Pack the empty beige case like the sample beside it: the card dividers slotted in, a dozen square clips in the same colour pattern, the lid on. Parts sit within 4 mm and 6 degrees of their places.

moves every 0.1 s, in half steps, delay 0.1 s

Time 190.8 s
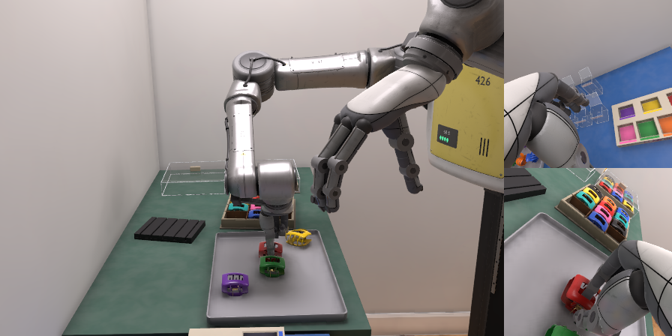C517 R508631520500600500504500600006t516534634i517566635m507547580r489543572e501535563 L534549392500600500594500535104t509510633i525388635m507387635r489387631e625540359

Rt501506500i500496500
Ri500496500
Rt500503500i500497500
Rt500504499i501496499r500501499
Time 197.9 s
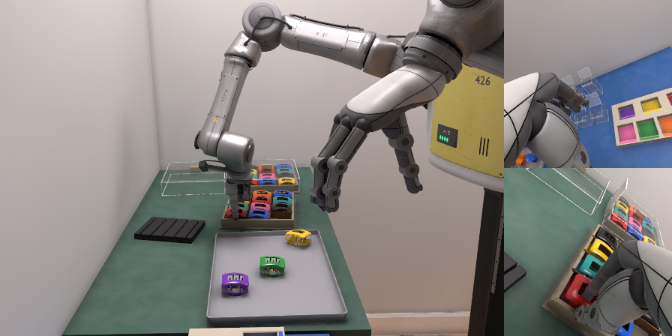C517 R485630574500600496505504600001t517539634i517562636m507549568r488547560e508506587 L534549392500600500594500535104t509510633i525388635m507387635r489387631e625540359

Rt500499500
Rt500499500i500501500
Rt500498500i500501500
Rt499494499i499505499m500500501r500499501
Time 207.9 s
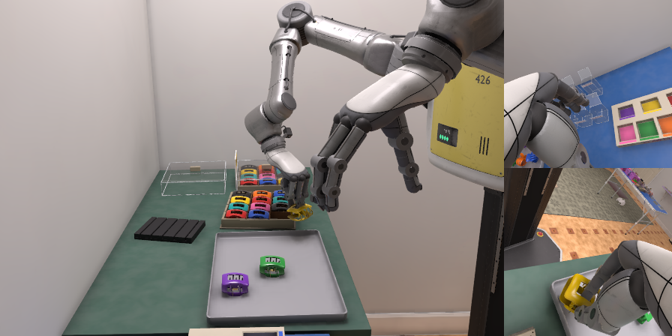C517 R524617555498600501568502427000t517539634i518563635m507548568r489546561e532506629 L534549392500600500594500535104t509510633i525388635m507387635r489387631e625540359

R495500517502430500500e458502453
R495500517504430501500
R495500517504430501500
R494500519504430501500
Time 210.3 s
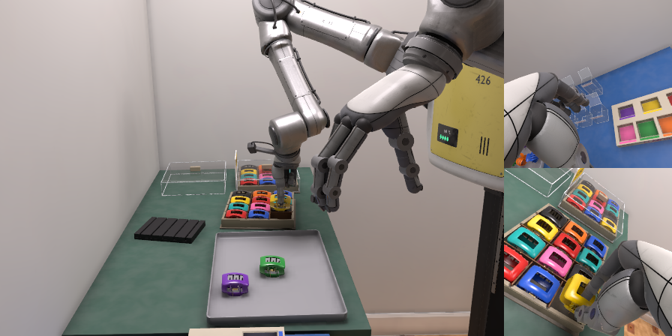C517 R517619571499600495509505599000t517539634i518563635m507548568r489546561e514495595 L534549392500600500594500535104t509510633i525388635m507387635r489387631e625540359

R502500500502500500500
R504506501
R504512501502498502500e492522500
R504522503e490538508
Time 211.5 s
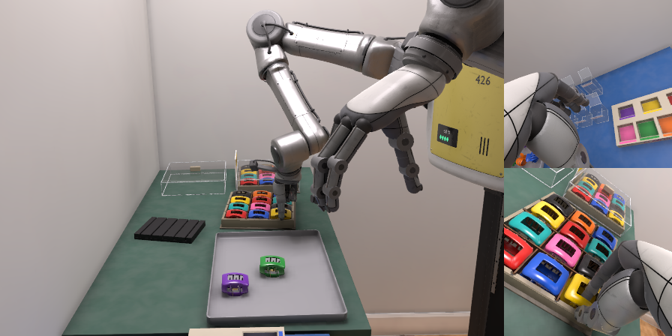C517 R517630571498600498508503600000t517539634i518563635m507549568r489547560e510512600 L534549392500600500594500535104t509510633i525388635m507387635r489387631e625540359

Rt503510497
Rt503508498i501493498
Rt501503499i500498499
Rt500499500i500501500
hold
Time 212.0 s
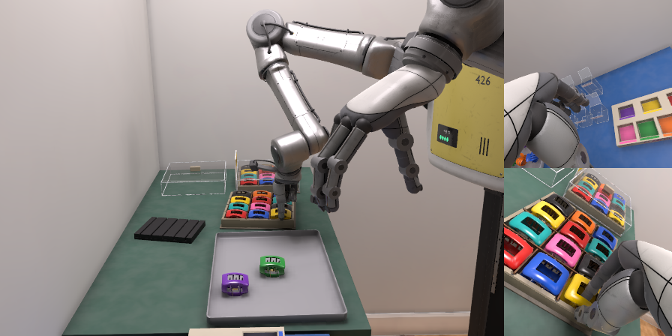C517 R517630571498600497508503600001t517539634i518563635m507549568r489547560e510512600 L534549392500600500594500535104t509510633i525388635m507387635r489387631e625540359

Rt500499500
Rt500499500i500501500
Rt500497500i500503500
Rt499496500i499504500
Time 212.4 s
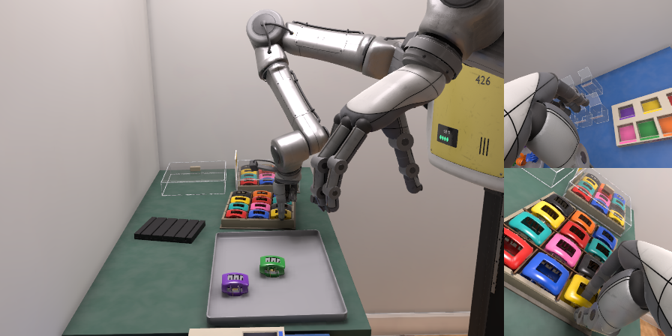C517 R517630571498600497508503600003t516537634i518565635m507549568r489547560e510512600 L534549392500600500594500535104t509510633i525388635m507387635r489387631e625540359

Rm500500502r500499502
Ri499501500m500497504r500498505
Rt500499500m500499504r500499505
R502496502m499499507r500499506e502504509
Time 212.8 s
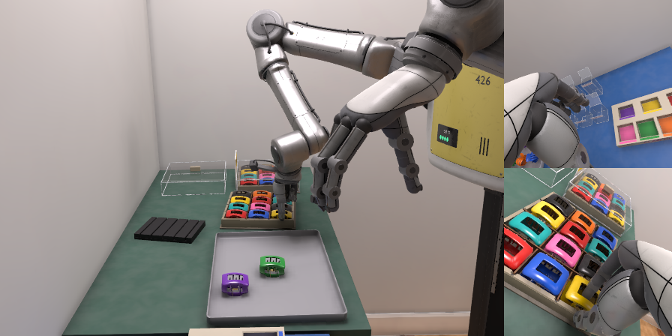C517 R517630571498600497508503600009t516533634i517568635m507548569r489546562e510512600 L534549392500600500594500535104t509510633i525388635m507387635r489387631e625540359

R501490504r500499506e507506518
R502480509i500501500m500500503e514504533
R504468513m500500502r500499504e521498541
R499462514m500500502e519476526
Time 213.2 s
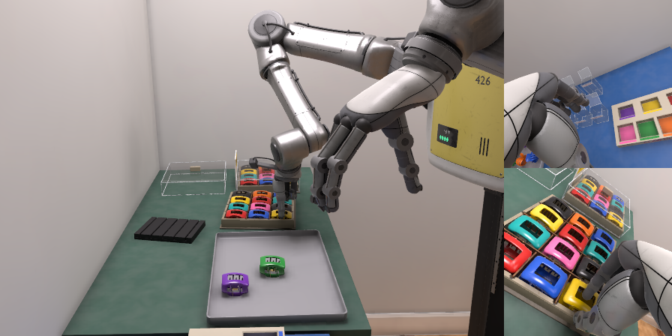C517 R517627572498600497508503600008t516533634i517568635m507547576r489544569e512512604 L534549392500600500594500535104t509510633i525388635m507387635r489387631e625540359

R496460511e506426469
R484452511500502500500i500499500m500500502e508400449
R459438510502506500500m500500502e525432499
R445430510502508500500m500500502e535478550
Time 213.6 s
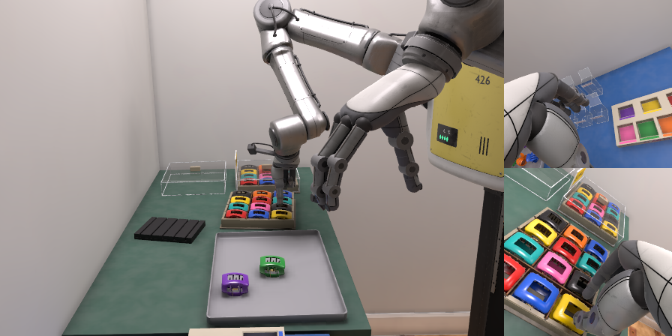C517 R515619575497600497508503600009t516533634i517569635m507547577r489544571e516499603 L534549392500600500594500535104t509510633i525388635m507387635r489387631e625540359

R438430512500508500500m500500502e535504562
R447442512500506500500e526510546
R466464508500504500500e513512525
R483482503e504506509
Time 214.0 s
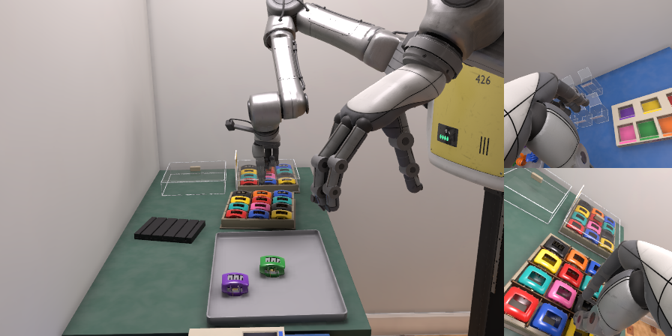C517 R503604577497600497514503599008t516533634i517569635m507547580r489544571e524497614 L534549392500600500594500535104t509510633i525388635m507387635r489387631e625540359

R494492499502502500500e498504502
Re494504497
hold
hold
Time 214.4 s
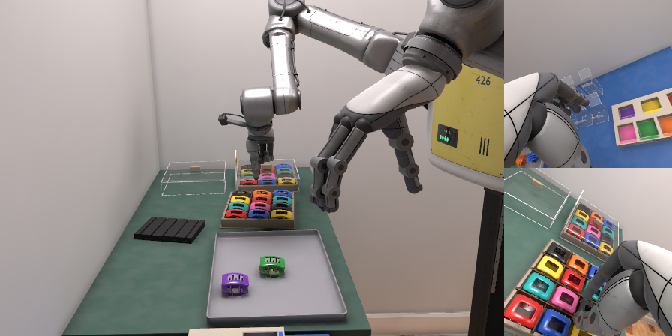C517 R500602577498600498515503599008t516533634i517568635m507547580r489544571e524498616 L534549392500600500594500535104t509510633i525388635m507387635r489387631e625540359

hold
hold
R500500500498500502500
R493504496495500505500
R483510491492502509500
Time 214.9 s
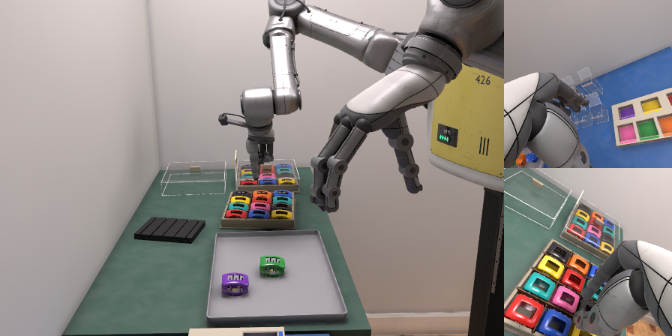C517 R500602576497600496515504599008t516533634i517568635m507547580r489544571e524498616 L534549392500600500594500535104t509510633i525388635m507387635r489387631e625540359

R472514486487502514500e500520512
R463516482482502519500e504528521
R453518479475504524500e506530522
R444516475472506529500e509534528
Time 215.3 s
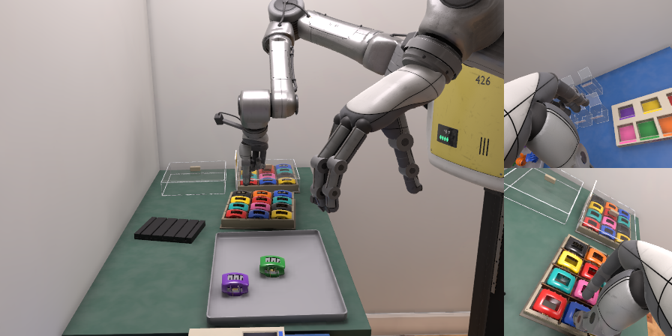C517 R492606572485598486516516597008t516533634i517568635m507547580r489544571e525502619 L534549392500600500594500535104t509510633i525388635m507387635r489387631e625540359

R436512475469506535500e513538535
R429506480464506538500e521540541
R423496485464504540500e524540541
R420484490463504542500e530540545
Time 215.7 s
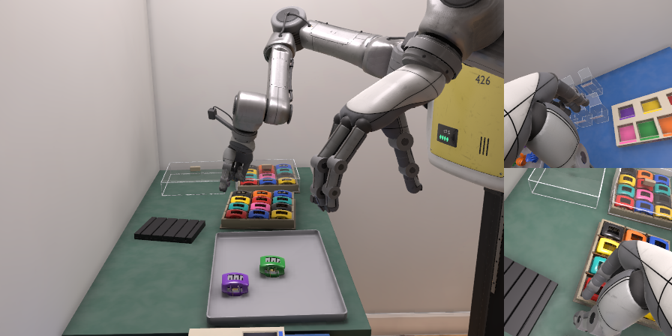C517 R476608566461585465513543590008t516533634i517568635m507547580r489544571e527510625 L534549392500600500594500535104t509510633i525388635m507387635r489387631e625540359

R423472499462502546500e537540548
R429460508462500546500e544532547
R438450516466496546500e548524546
R448442524471490545500e552520545
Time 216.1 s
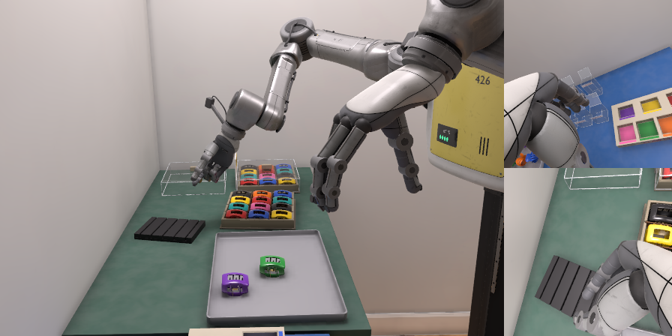C517 R458600565438557447496566575008t516533634i517568635m507547580r489544571e535517635 L534549392500600500594500535104t509510633i525388635m507387635r489387631e625540359

R464438528477484544500e555512543
R482440531484480542500e554504537
R500444531489476535500e557496534
R515452527498468530500e555488529
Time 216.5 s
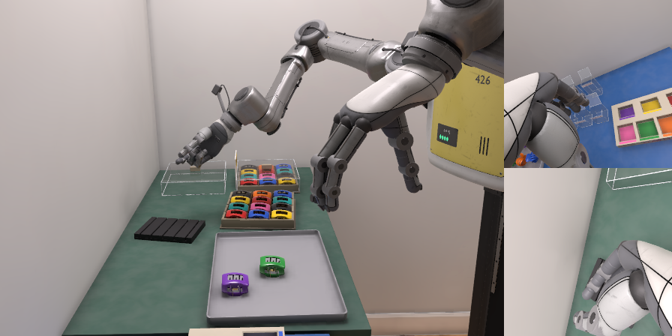C517 R451587571432528432467571562008t516533634i517568635m507547580r489544571e547519644 L534549392500600500594500535104t509510633i525388635m507387635r489387631e625540359

R526464525515460527500e549478522
R531478529536452525500e542470514
R534494535554444525500e535472509
R534512545569440524500
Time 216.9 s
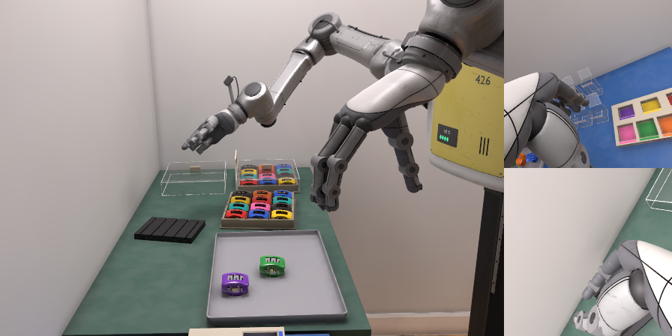C517 R457580576451530418435550557008t516533634i517568635m507547580r489544571e558514649 L534549392500600500594500535104t509510633i525388635m507387635r489387631e625540359

R535528558576442519500
R535538570577448511500
R534544584577452505500
R532540594575456501500
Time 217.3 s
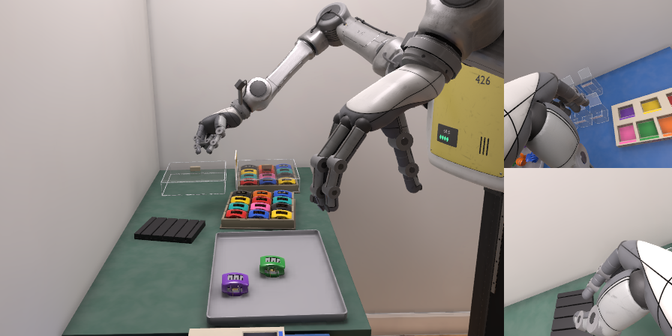C517 R465589590478570432410512542008t516533634i517568635m507547580r489544571e564508650 L534549392500600500594500535104t509510633i525388635m507387635r489387631e625540359

R529534601570464497500
R525528601564470494500e502474490
R520518596556474493500e500476490
R518512585548480493500
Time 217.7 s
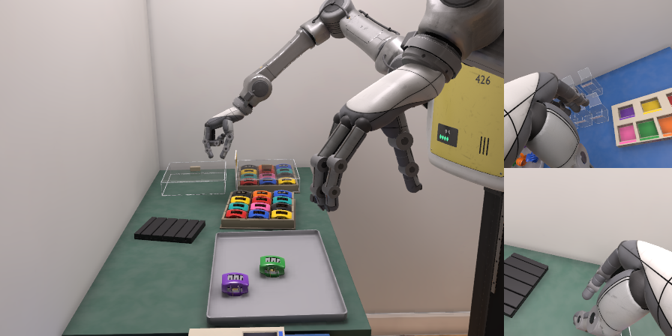C517 R471598613494596471402499518008t516533634i517568635m507547580r489544571e566502648 L534549392500600500594500535104t509510633i525388635m507387635r489387631e625540359

R513504570540484494500
R509500557530488494500
R509498538519494496500
R506496520511498498500
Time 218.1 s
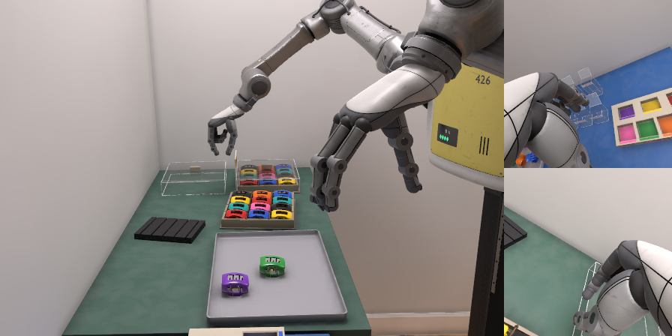C517 R474600628500600497400500507008t516533634i517568635m507547580r489544571e566498647 L534549392500600500594500535104t509510633i525388635m507387635r489387631e625540359

hold
hold
hold
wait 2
R500498502500504500500t500498500i500501500
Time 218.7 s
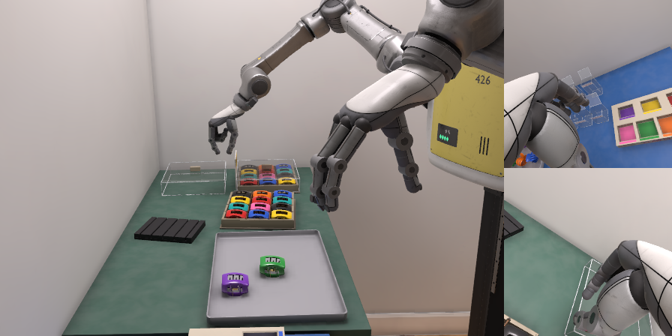C517 R474600630500600500400500507008t516533634i517568635m507547580r489544571e566498646 L534549392500600500594500535104t509510633i525388635m507387635r489387631e625540359

R494498509500510500500
R485498524500526500500t500499500
R474498540500542500500i499501500
R463496554502556500500
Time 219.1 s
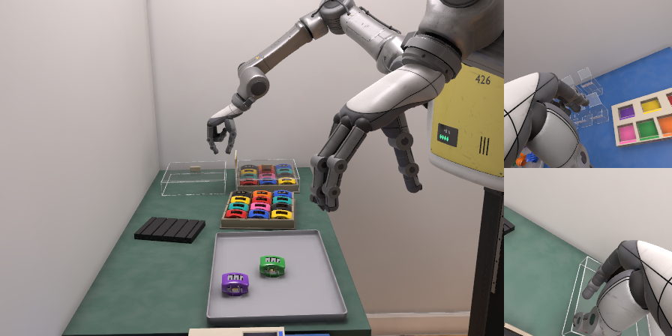C517 R472600632501600499401501517010t515531634i517569635m507547580r489544571e565499647 L534549392500600500594500535104t509510633i525388635m507387635r489387631e625540359

R457496561502566502500
R455496564502570502500
R455498564502570500500
R457506563504568501500
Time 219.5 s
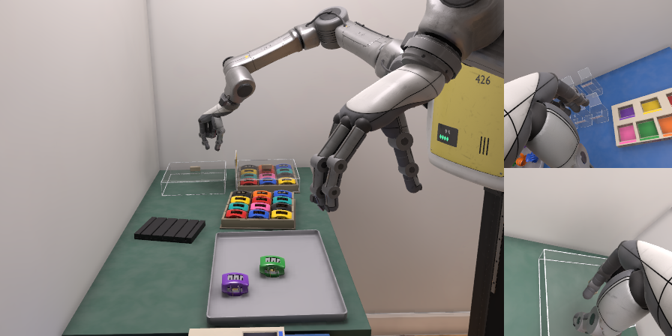C517 R463600645500600499419501559010t515532634i516570635m507547580r489544571e561512650 L534549392500600500594500535104t509510633i525388635m507387635r489387631e625540359

R457518561504568501500
R455536561502568500500
R456552557502566500500
R462560548504558501500
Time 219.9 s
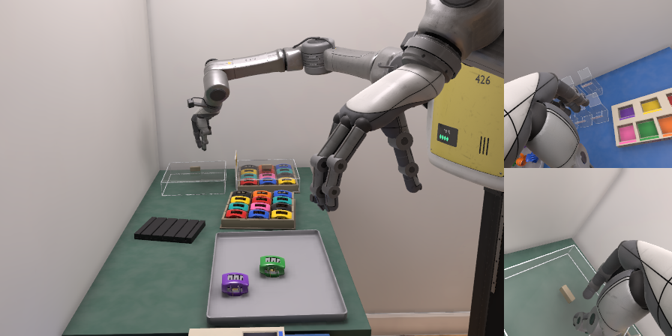C517 R453604660500600499459501591010t515532634i516570635m507547580r489544571e549533647 L534549392500600500594500535104t509510633i525388635m507387635r489387631e625540359

R472556537504546499500
R483538523502530498500
R494518509504516501500
R502506502
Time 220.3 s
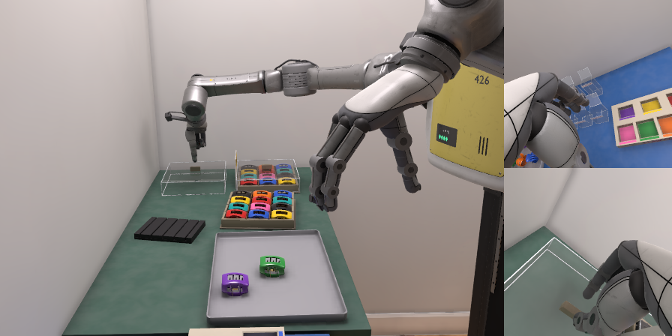C517 R446616668501600499493501600010t515532634i516570635m507547580r489544571e534547635 L534549392500600500594500535104t509510633i525388635m507387635r489387631e625540359

hold
hold
hold
hold
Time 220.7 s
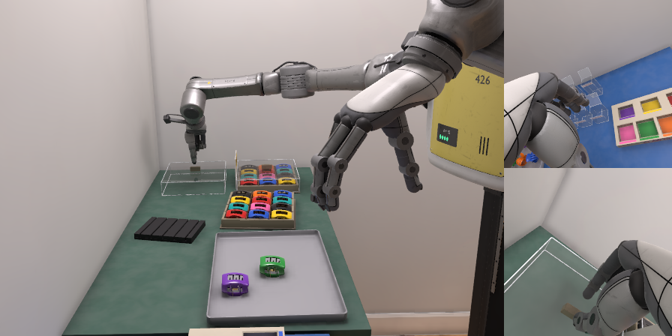C517 R446617669500600501496499600010t515532634i516570635m507547580r489544571e533548634 L534549392500600500594500535104t509510633i525388635m507387635r489387631e625540359

hold
hold
R504494499
hold
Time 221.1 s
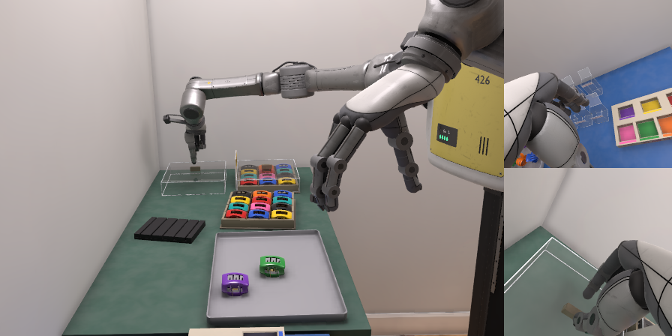C517 R446617669500600501496499600010t515532634i516570635m507547580r489544571e533548634 L534549392500600500594500535104t509510633i525388635m507387635r489387631e625540359

R502496498
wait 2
R504504499
R506512499498500500500
R508524500
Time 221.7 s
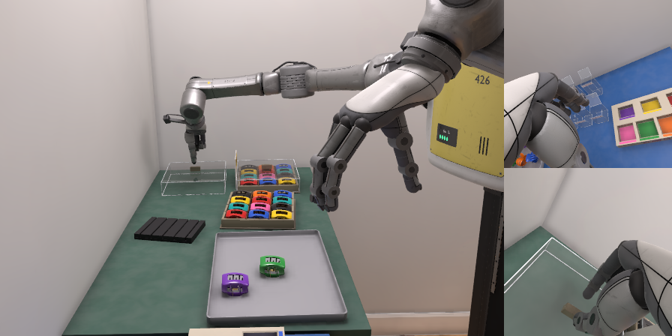C517 R446617669500600501496499600010t515532634i516570635m507547580r489544571e533548634 L534549392500600500594500535104t509510633i525388635m507387635r489387631e625540359

R506532499
R504526499
R502514498
R502504498
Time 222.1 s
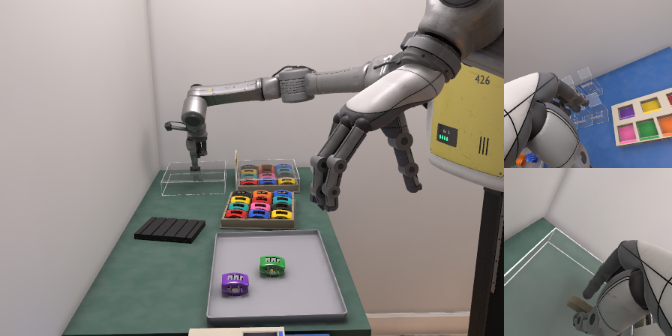C517 R446624669501600500496500600010t515532634i516570635m507547580r489544571e532551633 L534549392500600500594500535104t509510633i525388635m507387635r489387631e625540359

hold
Rt500502500i500498500
Rt501505500i501495500
hold
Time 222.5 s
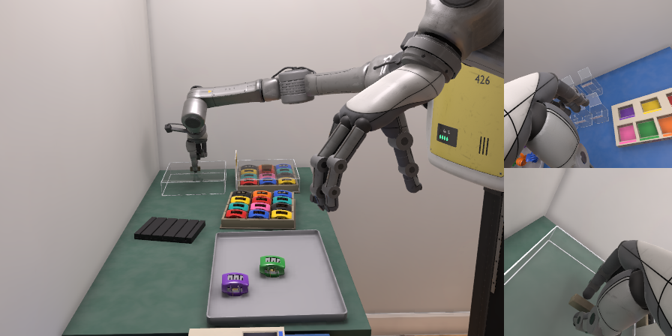C517 R446624669500600500496500600009t516533634i516569636m507547580r489544571e532552633 L534549392500600500594500535104t509510633i525388635m507387635r489387631e625540359

Rt501504500i501495500
Rt500504500i500495500
Rt500504500i500495500
Rt500499500i500494500
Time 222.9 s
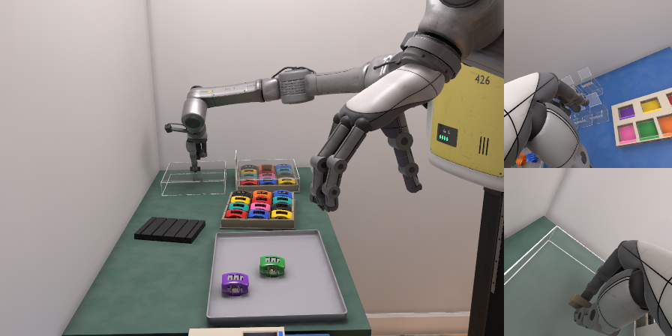C517 R446624669500600500496500600002t516537634i517563636m507547580r489544571e532552633 L534549392500600500594500535104t509510633i525388635m507387635r489387631e625540359

Rt500505498i501494498m500500499r500500499
Rt501512496i502488495m500500497r500500497
Rt502520493i503485493m500500496
Rt502519494r500500497
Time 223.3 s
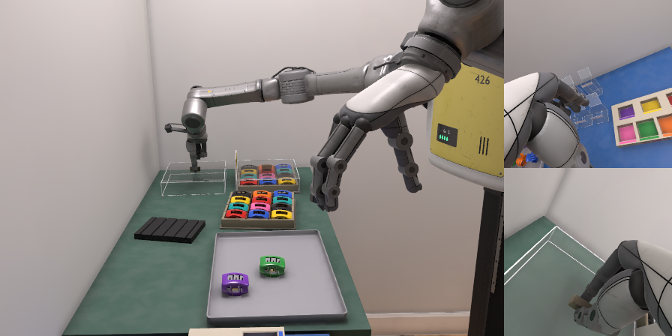C517 R446624669500600500496500600000t516537634i517561635m507547578r489544570e532552633 L534549392500600500594500535104t509510633i525388635m507387635r489387631e625540359

Rt502518494i503485494m500500497r500500497
Rt501517494m500500497r500500497
Rt501517494i502484494m500500497r500500497
Rt501517494m500500497r500500497
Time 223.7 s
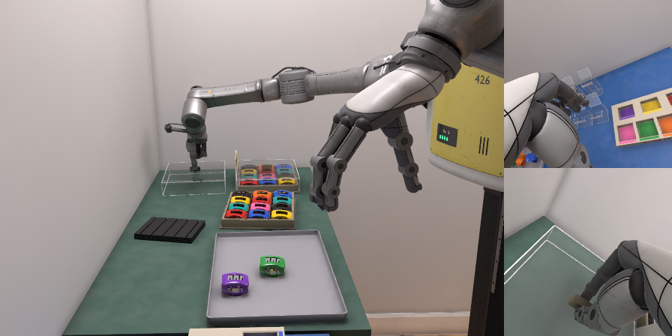C517 R446624669500600500496500600000t517539634i518561635m507547574r489544566e532552633 L534549392500600500594500535104t509510633i525388635m507387635r489387631e625540359

Rt501517494m500500497r500501497
R504490499t502517494m500500497r500501497
R504478499t502517494m500500497
R504454501t501517494m500500497r500501498e505488507
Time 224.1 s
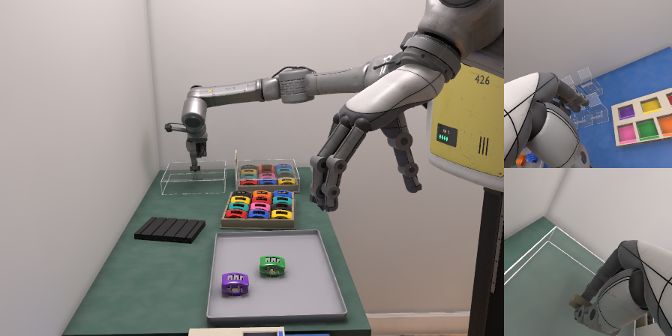C517 R446623669500600500496500600000t517539634i517561635m507547571r489545562e532551633 L534549392500600500594500535104t509510633i525388635m507387635r489387631e625540359

R502430498t501517494m500501498
R502412498t501517494m500501498r500501499
R502406498t501517494r499501499
R502404498t501517494
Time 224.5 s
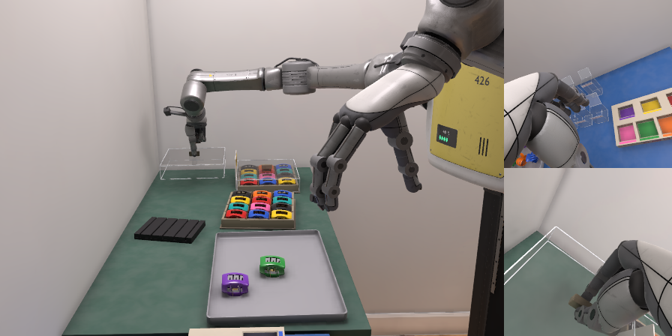C517 R446608669500600500496500600000t517539634i517561635m507548568r489546561e534545636 L534549392500600500594500535104t509510633i525388635m507387635r489387631e625540359

R505408497t501517494
R511424488t501517494
R521446474500502500500t501517494
R540470451t501516494
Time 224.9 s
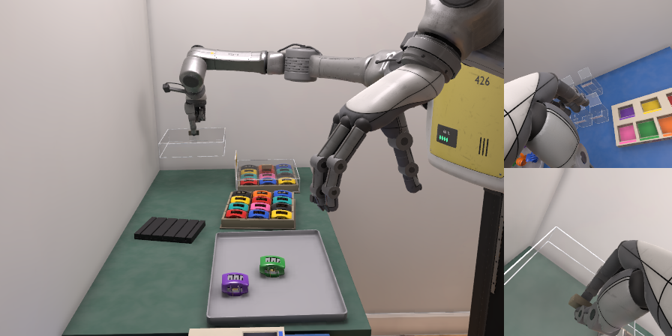C517 R448591667500600500496500600000t517539634i517561635m507548568r488546560e536536638 L534549392500600500594500535104t509510633i525388635m507387635r489387631e625540359

R559488428500504500500t501517494
R572498412498504500500t501516494
R576498405498504500500t501516494
R578498405498504498500t501516494
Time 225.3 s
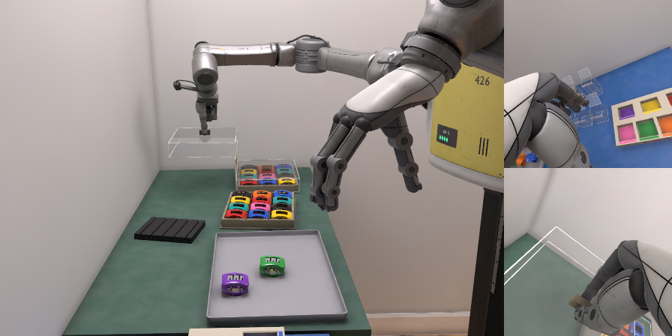C517 R460589651499600501498499600000t517539634i517561635m507548568r488546560e545530644 L534549392500600500594500535104t509510633i525388635m507387635r489387631e625540359

R576498405496504497500t501516495e517490509
R576498403496504497500t501516495
R578502403498506498500t501516495
R578510403t501517494
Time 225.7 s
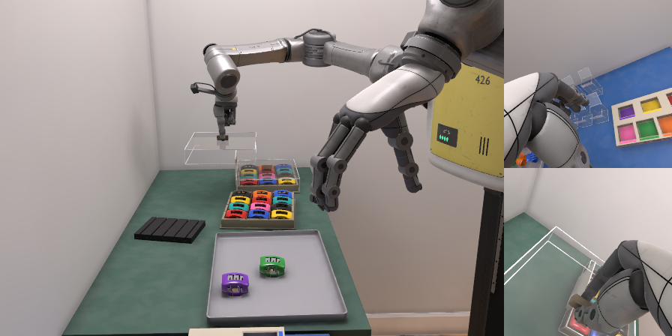C517 R476589630499600501501499600000t517539634i517561635m507548568r488546560e550525647 L534549392500600500594500535104t509510633i525388635m507387635r489387631e625540359

R576522403498504498500t501517494e482514490
R576548405497504495500t501516494e471522484
R573570406496504497500t501516494e463532481
R565582417498504498500t501516494e456540475
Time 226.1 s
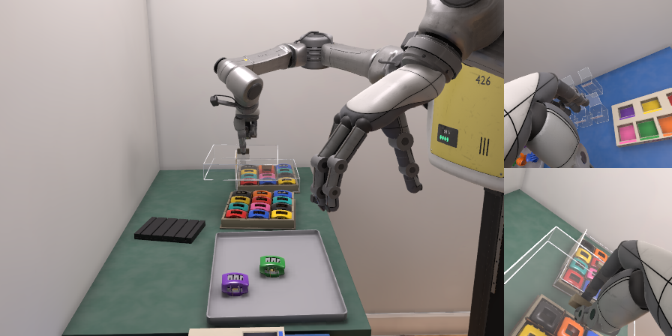C517 R493596610500600501504499600000t517539634i517561635m507548568r488546560e548527646 L534549392500600500594500535104t509510633i525388635m507387635r489387631e625540359

R552578433498504498500t501516494e456540473 Le500500500
R535556456t501516494e468530477
R519530477t501516494e480516486
R510510492t501516494
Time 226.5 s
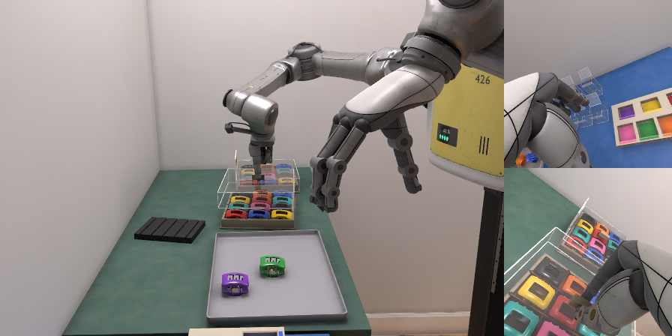C517 R502611597500600501506499600000t517539634i517561635m507548568r488546560e540534641 L534549392500600500594500535104t509510633i525388635m507387635r489387631e625540359

Rt501516495
Rt501516495
Rt501516495
Rt501516494
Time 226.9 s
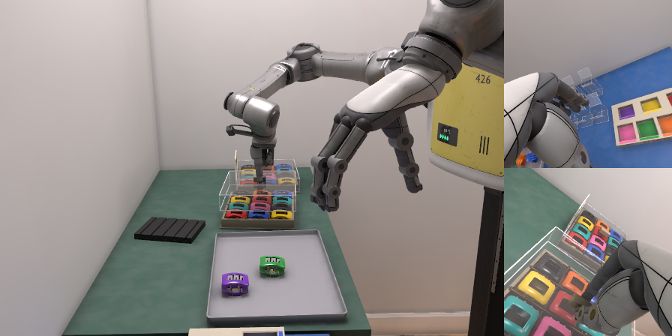C517 R503611597501600500506500600000t517539634i517561635m507548568r488546560e539534641 L534549392500600500594500535104t509510633i525388635m507387635r489387631e625540359

Rt501516494
R500500500t501516494
R500500502t501516494i503483493
Rt501516494
Rt501516494
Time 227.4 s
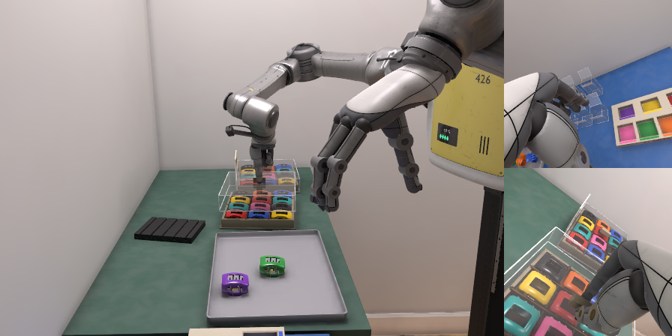C517 R502612597501600500506500600000t517539634i517561635m507548568r488546560e539534641 L534549392500600500594500535104t509510633i525388635m507387635r489387631e625540359

Rt501517495i503484494
Rt501517495
R504500501t501517495
R504502501t501516494
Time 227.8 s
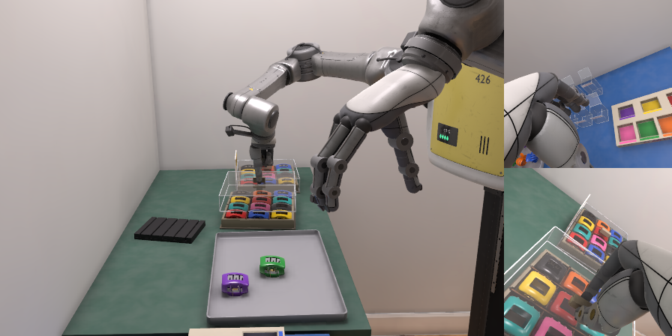C517 R502612597501600500506500600000t517539634i518561635m507548568r488546560e539534641 L534549392500600500594500535104t509510633i525388635m507387635r489387631e625540359

R504506501502502500500t500516494
R504508499t500516494
R502508500t500516494
R502508500t500516494
